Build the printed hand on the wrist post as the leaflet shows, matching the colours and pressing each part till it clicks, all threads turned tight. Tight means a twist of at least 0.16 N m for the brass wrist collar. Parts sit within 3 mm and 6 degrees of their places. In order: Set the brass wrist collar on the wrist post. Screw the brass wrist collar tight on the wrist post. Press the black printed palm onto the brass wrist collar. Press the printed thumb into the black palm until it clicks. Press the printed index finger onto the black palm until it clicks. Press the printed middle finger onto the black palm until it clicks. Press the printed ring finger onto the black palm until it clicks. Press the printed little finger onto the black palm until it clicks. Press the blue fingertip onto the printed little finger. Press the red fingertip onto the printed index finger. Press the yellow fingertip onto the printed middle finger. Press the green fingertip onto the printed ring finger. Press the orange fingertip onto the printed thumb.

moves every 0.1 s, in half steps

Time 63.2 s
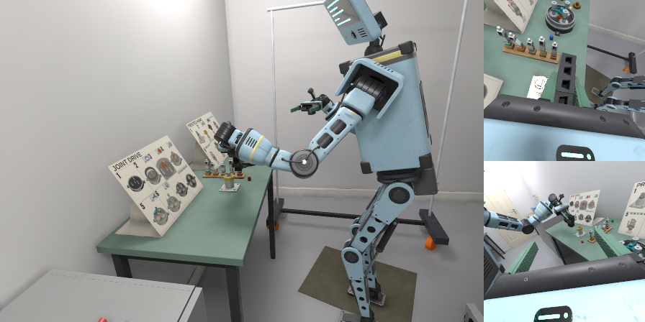C519 R577565626429507430430507571110e675604647 L490595548517564575598500478027e550586481

L437508538
L439512537
L456514526
L480518511
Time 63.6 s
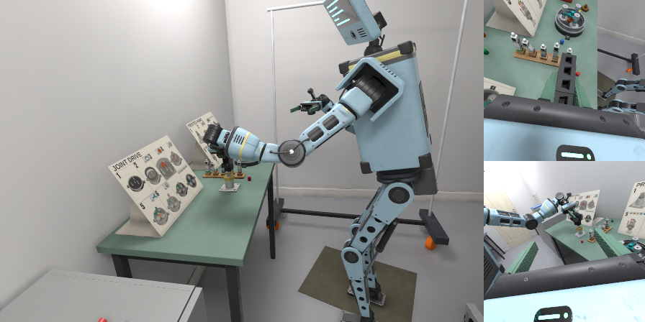C519 R577565627429507430430507571110e675604647 L479598555517564575597500478027e542579491

L492522503
L497524500
L500524500
L500524500
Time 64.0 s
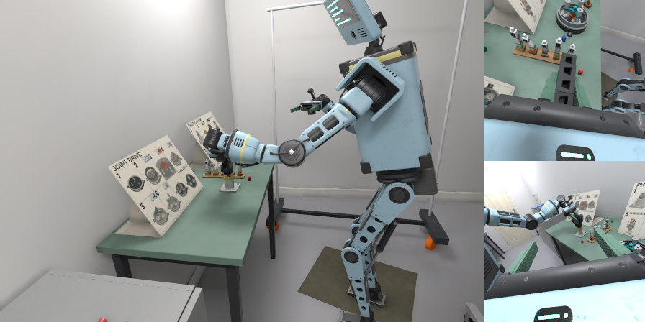C519 R577565626429507430430507571110e675604647 L478603555517564575598500478027e542580492

L502526501
L500520500
L502514501
L502514501497500500500
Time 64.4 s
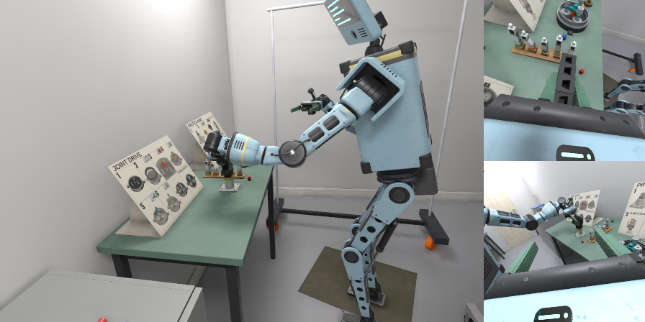C519 R577565626429507430430507571110e675604647 L478605555517563576598501478027e542580492

hold
hold
L500520500
L500526500
L500528500
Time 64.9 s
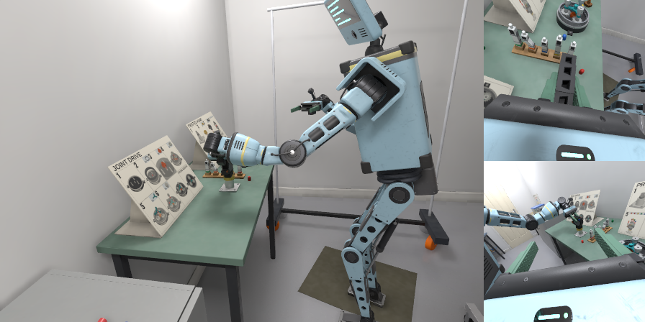C519 R577565626429507430430507571110e675604647 L478605555517563576598501478027e542580492

hold
L500516500
L500506500
L500500500
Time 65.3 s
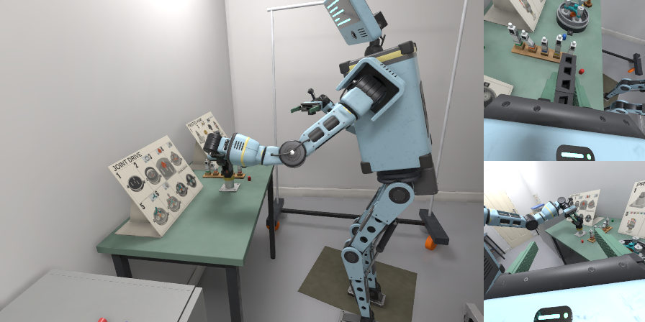C519 R577565626429507430430507571110e675604647 L478605555517563576598500478027e542581492

L500494500
hold
hold
hold
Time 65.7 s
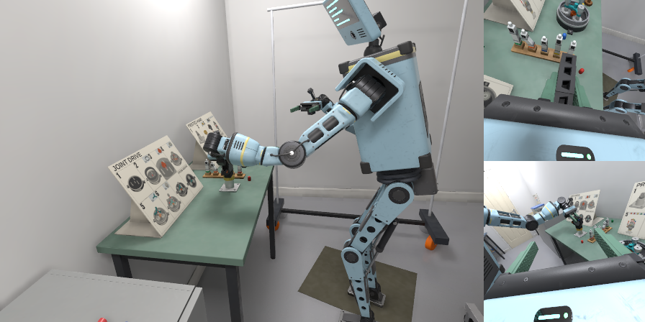C519 R576564626429507430430507571110e675604647 L478605555517563575598500478026e542581492

hold
L500494500499500502514
hold
hold
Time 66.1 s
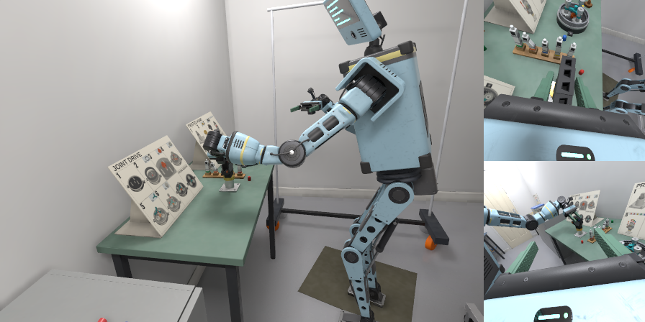C519 R577564627429507430430506571110e675604647 L478603555517563576598500478040e542580492

hold
hold
hold
hold
hold
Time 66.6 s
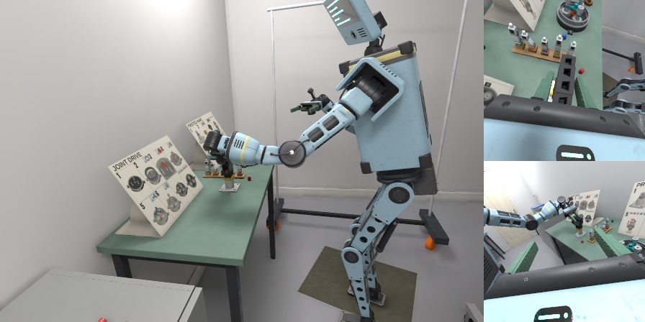C519 R577565626429507430430507571110e675604647 L478604555517564575598500478040e542580492

L500476500
L502450501
L514440502499498502500
L531452504494494500500
